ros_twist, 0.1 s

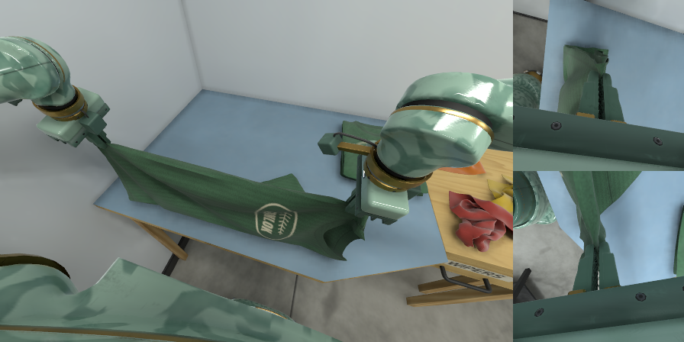R 351 -102 1062, 12 -1 -99, 99 0 12, 4. L 352 494 1058, 18 26 -95, 98 0 18, 3. Base. Head 17 52. Camera 133 22 1383, 59 18 -78, 30 -96 0

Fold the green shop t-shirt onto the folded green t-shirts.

right_twist: {linear: {x: 0.118, y: -0.003, z: -0.121}, angular: {x: -0.01, y: 0.13, z: 0.00}}
right_gripper: {position: 0.006}
left_twist: {linear: {x: 0.117, y: 0.006, z: -0.107}, angular: {x: 0.03, y: 0.13, z: 0.00}}
left_gripper: {position: 0.000}
cmd_vel: {linear: {x: 0.000, y: 0.000}, angular: {z: 0.00}}
head: {pan: 0.00, tilt: 0.00}
